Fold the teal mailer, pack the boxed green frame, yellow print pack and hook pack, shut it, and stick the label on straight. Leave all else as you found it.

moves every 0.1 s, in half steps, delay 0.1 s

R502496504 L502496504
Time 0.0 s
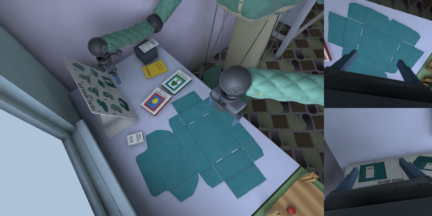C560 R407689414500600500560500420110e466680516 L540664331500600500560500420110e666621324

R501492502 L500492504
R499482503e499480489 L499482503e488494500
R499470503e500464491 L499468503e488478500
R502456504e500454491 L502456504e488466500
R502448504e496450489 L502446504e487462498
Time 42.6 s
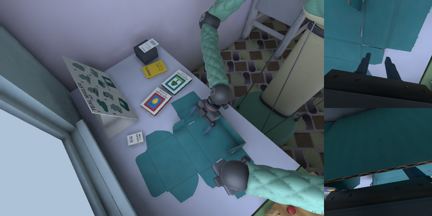C560 R518709340456587476548500413109e549663480 L534702274496599509547510412040e649597244

L503520501
hold
hold
L500498500
L500500500
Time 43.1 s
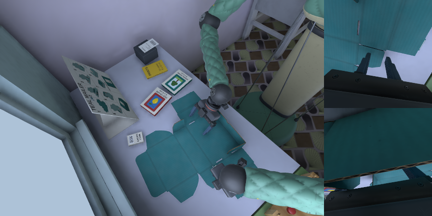C560 R518709340456587476548500413109e549663479 L534706273495599509548511413040e649599244

L499510498
L496518497
L496516502
L497508506
L494502515e481504511
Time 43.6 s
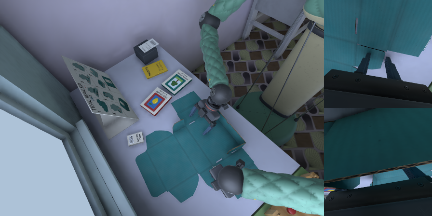C560 R518709340456587476548500413109e549663480 L533710273495599509548510413040e648601246

L493500520
L494496515
L495492512
L495484512
L494474515
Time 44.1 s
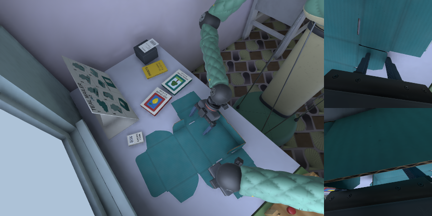C560 R518709340456587476548500412109e549663480 L532708275496600508548509413042e646600246

L492466518
L489462522
L487458530
L483456539e478486505
L477458549
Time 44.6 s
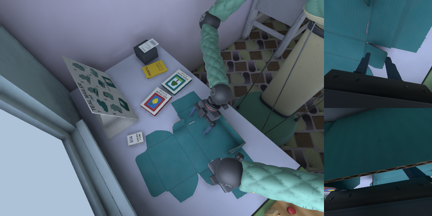C560 R518709340456587476548500412110e549663480 L529696279496600507548509413042e645594245

L472466557
L468480563
L467494568
L468510566e456518531
L470526562e458526535
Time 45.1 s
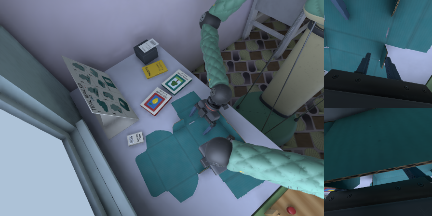C560 R518709340456586476548500412110e549664479 L521691294496600508548509413039e636593249

L475542550e460530536
L481554540e467540536
L488550527e476538531
L492540523e480530527
L494532515
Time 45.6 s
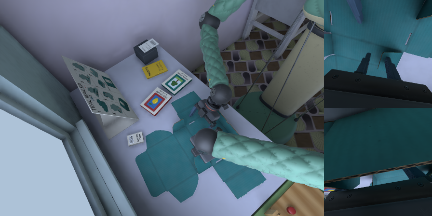C560 R518709340456586476548500412110e549663479 L516703304495599509548510413040e628600257

L499524510
L500514504
L503504501
L504482495
L508460489
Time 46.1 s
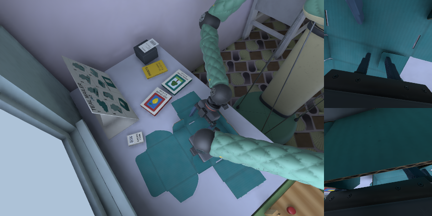C560 R518709340456586476548500412110e549664479 L516705305495599509548510413040e628602258

L513450474
L520454462e519474476
L518462445e521478477
L508472427499500498490e518484483
L490494423490500494500e485490506
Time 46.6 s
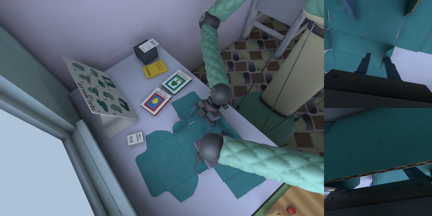C560 R518709340456586476548500412110e549664479 L519695293495599509548510413040e634595251

L469512423482500492472e454494528
L457522439485500494500
L459522454492500502488
L477516474
L499506494498500501500
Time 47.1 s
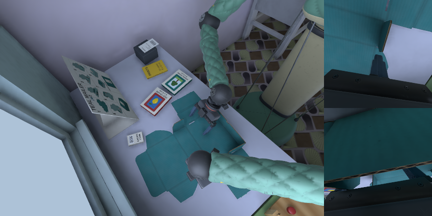C560 R518709340456586476548500412110e549664479 L510700277498600499548500412000e627596256

L516502507
L527498512
L535484517498500505500
L536468519494500510500e533480473
L542466523493500513500e534476470
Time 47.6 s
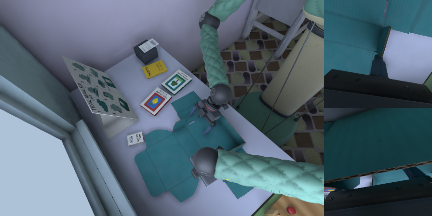C560 R518709340456587476549500413110e549663480 L516697281494600496548500412000e633593251

L547468527493500513500
L555478529493500513500
L555486529493500513500
L555498529493500513500
L552508528494502510500
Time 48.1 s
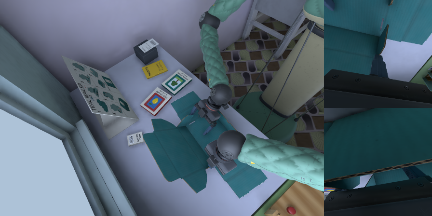C560 R518709340456587475549500413110e549663480 L529690287479597489548500412000e646589243

L546516525e521510493
L537522521500500500500e511510499
L530526518e507514501
L520528512
L513524507
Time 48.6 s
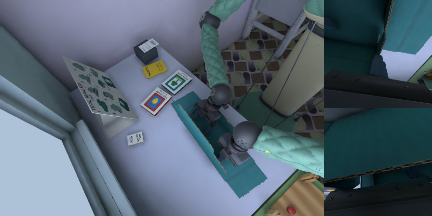C560 R518709340456587475549500413110e549663479 L538692293477596487548500412000e651590241

hold
hold
hold
R504510503
R506496506500500500472
R503494510
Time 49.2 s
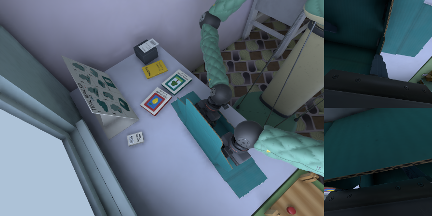C560 R519708340457587476549500413110e549664480 L539692293478597488548500412000e651590241

R499494514498500501460
R496494518498500501460
R494496519500500500460
R492498518500502500464e492490507
R491500516499500503460
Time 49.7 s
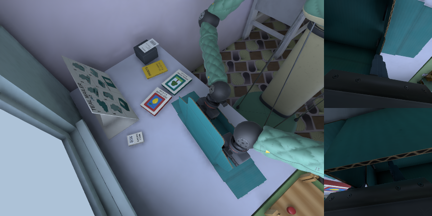C560 R517708344457587476549500413033e548662484 L538692293477597487548500412000e651590241

R493500513499500503472
R499500510
R500500504
hold
hold
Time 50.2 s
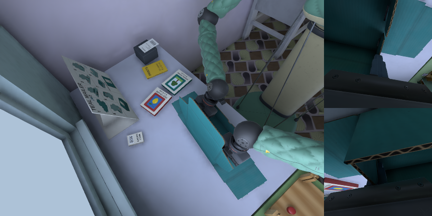C560 R516707346456587476549500413002e548661486 L538692293477597488548500412000e651590241

R501502502 L504512498
R501508502 L517500489504500500500
R501516502 L536488478512500500500
R501518502 L565484469527502503500
L591488466542506506500e628494459
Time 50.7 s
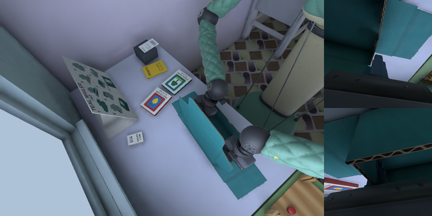C560 R516707346456587476549500413002e548661486 L546690289476597498547509412000e663589236

L601494463550506507500
L599492464552506508500
L599492464552504508500
L594494464550504507500
L579510466540504506500
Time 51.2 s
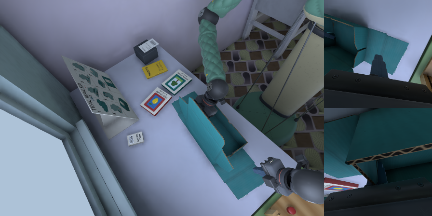C560 R516708346456586476549500413002e548661486 L573689279471585543541552425000e702590230

L560530467525504504500e550528509
L542552468514502501500e524530510
L527562469e503532510
L520558478
L515544482
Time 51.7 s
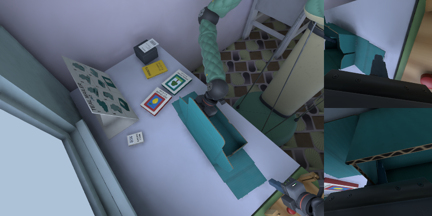C560 R516708346456586476549500413002e548661486 L584703270470578554539562432000e711597233

L509520491
hold
hold
L499498503
hold
hold
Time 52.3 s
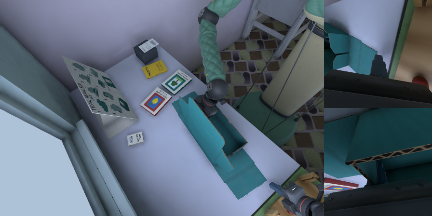C560 R516708346456586476549500413002e548661486 L585706268470579554539562431000e711599233

hold
L500496504
hold
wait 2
R501508502494500497500 L493506499500502500500
R501498502490500494500 L487512498500504500500
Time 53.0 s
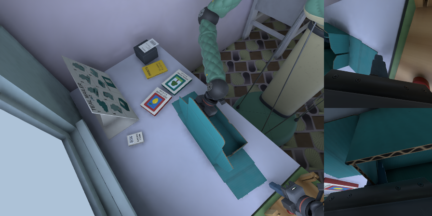C560 R516708346457586474549498413002e548661487 L585706268470579554538562431000e710599233

R501496502487500493500 L489510504
R501496502487500493500 L492502511
L492498523
R502496504 L490496531
L492496523
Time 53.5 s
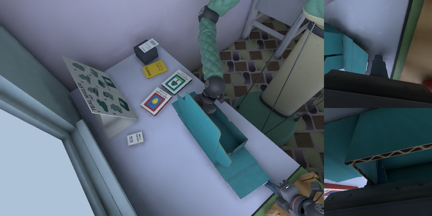C560 R516707346460586468549490413002e549661490 L582708272471579555537562431000e707601234

L496492509
R501498502503500501500 L495476507504500503500e490496499
R501498502506500503500 L495458512506500503500
R503498501510498506500 L493446520
R501500502510498506500 L487440526501500502516
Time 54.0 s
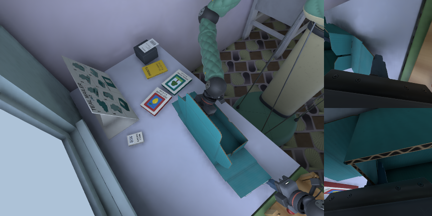C560 R516707346458587473549497413002e549661488 L580699275469577557537564433000e708598233

R499508503507500505500 L471442523
R500518504 L459448516500500500534
R502518504504498503500 L451458518e451494497
L447468520500500500521
R502518504 L449480524
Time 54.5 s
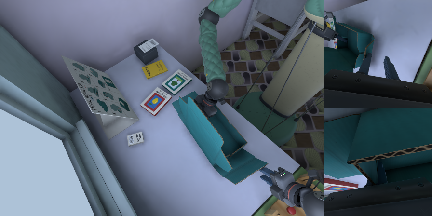C560 R516707346456586475549500413002e548661486 L569688280469576557536564433051e701595232

L447486529
L453494535
L460498543e445510508
L469504547
L475508546
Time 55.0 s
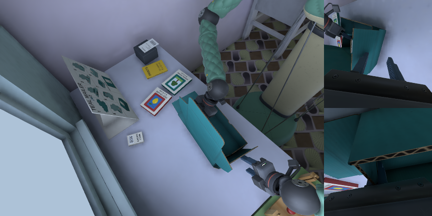C560 R516708346456586476549500413002e548661486 L557688290469576557536565433051e688597233

L480508543
L483504539
L483502539
L481502540
L481500540e462508510
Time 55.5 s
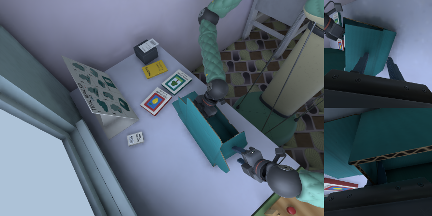C560 R516708346457586474549499413002e548661486 L552689299469576557536565433050e681599235

R502516504503500501500 L482502537496500497500e456498508
L484510529477500487500
L488518520458502477496
L492518514448502472500
L492520511446500473500
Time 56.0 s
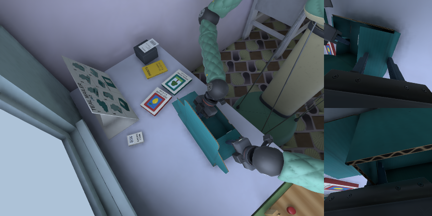C560 R516708346456587476548500412002e548661486 L549692304482592535543539419048e663589236

L491522509450500475500e384462534
L491528505456500478500e392478541
L489536501469500485500e418498538
L486542499482500492500
L487548498
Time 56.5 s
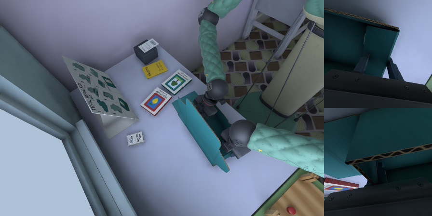C560 R516708347456587476548500412002e548661485 L546700303500600499547499412048e640582244

L487550498500498500496
L491538496501498502504
L494526497501500502490
L501514497501500502490
L504506495501500502490
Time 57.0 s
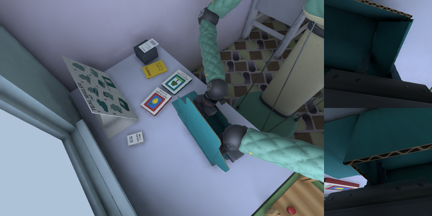C560 R515708347456587477548501412002e548662486 L545707301500600500547499412034e639587246

L509500491501500502490
L510494485501500502490
L507490487500500500490
L504488491500498500490
L503486494500498500491e496492500
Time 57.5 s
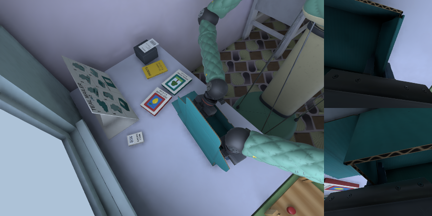C560 R515708347456587475548499412002e548662486 L546706299500600500547500412016e641587244

L503486496500500500492
L501488497498500501493
L501492497498500501494
L501502497501500502495
L500512500501498502495
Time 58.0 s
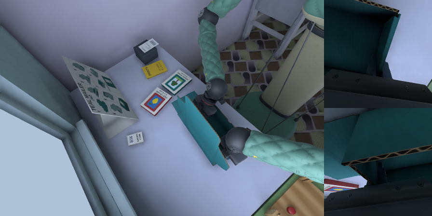C560 R515708347457587475548499412002e548662486 L547706298501600499547499412010e641586244

L500508500501498502495
hold
hold
hold
hold
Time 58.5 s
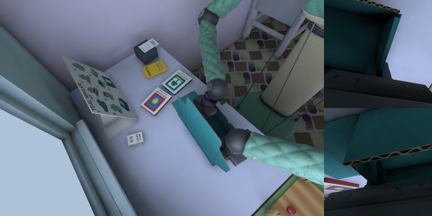C560 R515708347456587476548500412002e548662486 L547707298500600500547500412009e641587244

hold
hold
hold
R503506501
R502496499500498500520e493494495
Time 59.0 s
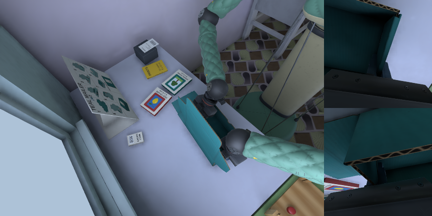C560 R515708347456587476548500412002e548662486 L547707298500600500547500412009e641587245

R502494499 L501498502
hold
hold
R506492503
R516472507
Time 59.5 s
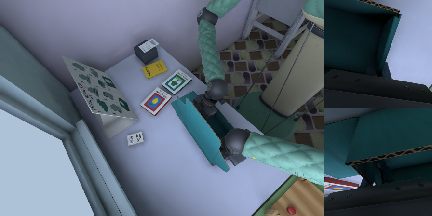C560 R516707347456587476549500413022e548661486 L547707298500600500548500412009e641586244

R526448513
R538424520
R543412529498498496500e486484517
R531426544493496483500e483472544
R508454560487494468500
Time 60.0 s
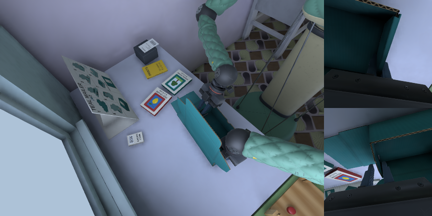C560 R524688354461588473550496413022e545656494 L547707298500600500548500412009e641586244

R487480576479492454500 L501498502
R474500585476490447478
R468514595476490449500
R468522595480492456500
R470530599481492458500
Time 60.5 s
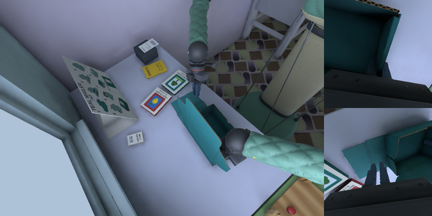C560 R517689377505589454546458422000e546640525 L547707299500600500548500412009e641587244

R474532594483492461500
R479542578486494471500
R484552559490496478500
R496554530495498487500
R499546507
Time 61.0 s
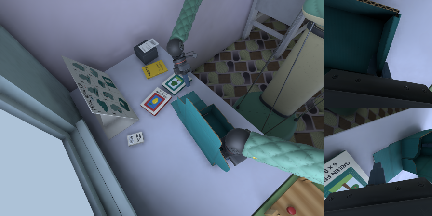C560 R512703396529579445537438431000e550633537 L547707298500600500548500412009e641587244

R503528501
hold
hold
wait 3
R504496498
hold
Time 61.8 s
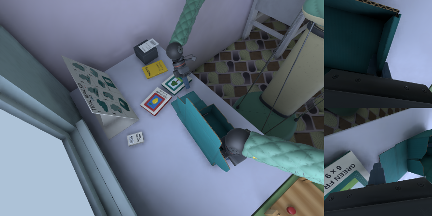C560 R511706396529579446537438430000e551635537 L547707299500600500547500412009e641587244

hold
hold
R500504496 L502498499506500503500
R498512492500498500500 L504498498511500508500
R501510490 L504498498513500507500
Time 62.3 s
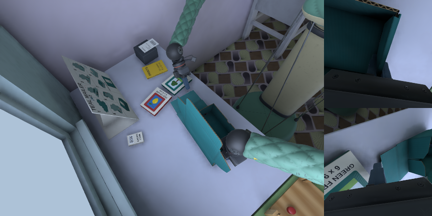C560 R511707395529579446537438431000e551636535 L547707298498600504547504412009e644587243

R507504487 L504498498511500508500
R512498480 L504498498507500505500
R515496473
R513494482
R507492492
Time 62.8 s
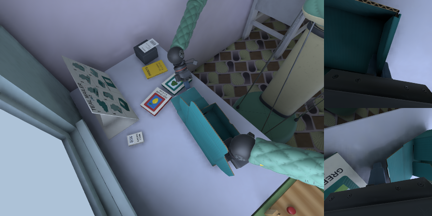C560 R514708390529579446537438431000e551639532 L547707298495599509547510412009e647589242

R504476495497500499500 L501498502497500499500
R508458489494500497500 L501498502492500498500
R511444483495500498500 L501498502488500495500
R514438476497500499516 L501498502490500494500
R506444469 L503498501494500497500
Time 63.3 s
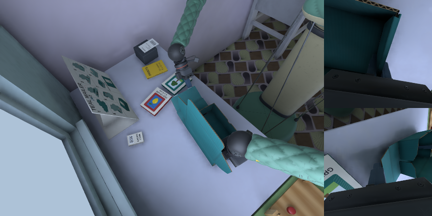C560 R515697386530577443536436432000e549637532 L546707299499600503548503412009e643588244

R497450461500500500534 L504498498495500498500
R496456455 L504498498495502498500
R496464452500500500527
R497474449
R501486447
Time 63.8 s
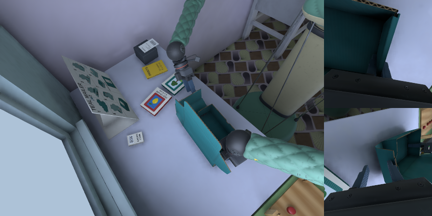C560 R514687374531577444536436432050e544640523 L547707298500600500549500413009e642587244

R510494444 L502498504
R519500444
R522506449
R523508455
R522506461
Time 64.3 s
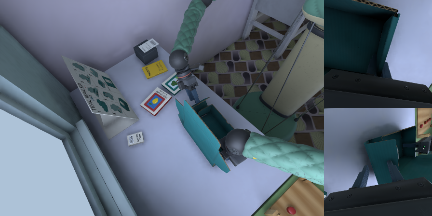C560 R518688360531577444536436433050e543647511 L547707298500600500549500413009e642587244

R521504463
R522502465
R522500465
R522504465
R521512463504500503500
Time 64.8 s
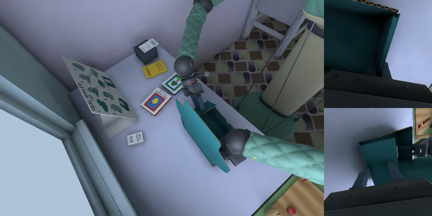C560 R523687351531577444536436432049e543651503 L547707298500600500549500413009e642587244

R516524471521500513500
R508528482540500523496
R501518490549500528500
R503516494552500528500
R503518494549500528500
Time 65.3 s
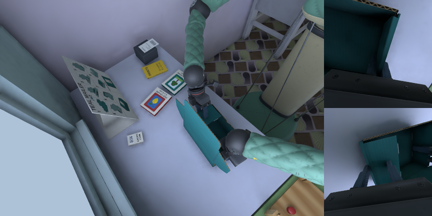C560 R525693347514596475546472416046e535649485 L547707298500600500548500412009e642587244

R499524494543500524500
R494532494530500518500
R493538495516500509500
R491546496
R490546494500500500497
